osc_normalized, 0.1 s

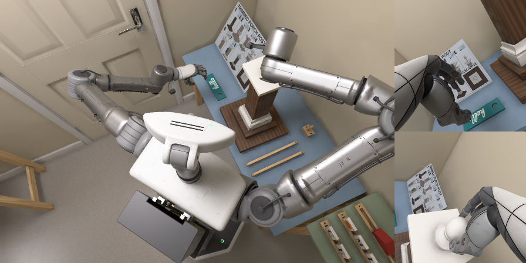R 564 -25 1212, -1 -1 -100, 99 14 -1, 29, tips 13 19 134, 16 81 136, 7 47 71, -11 44 63. L 542 301 859, 31 -21 -93, -76 53 -37, 54, tips 13 -16 134, 25 -86 135, 6 -86 135, -11 -86 131. Base. Camera -39 -141 1997, 27 25 -93, 51 -85 -8

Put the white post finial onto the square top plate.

[-0.002, 0.003, 0.001, -0.003, 0.002, 0.200, 0.43, 0.000, 0.000, 0.000, -0.002, 0.007, 0.001, 0.000, 0.000, 0.000, 0.000, 0.000, 0.000, 0.000, 0.000, 0.000, 0.000, 0.000, 0.000, -0.03, 0.000, 0.000, 0.000, 0.000, 0.000, 0.000, 0.000, 0.000, 0.000, 0.000, 0.000, 0.000, 0.000, 0.000, 0.000]
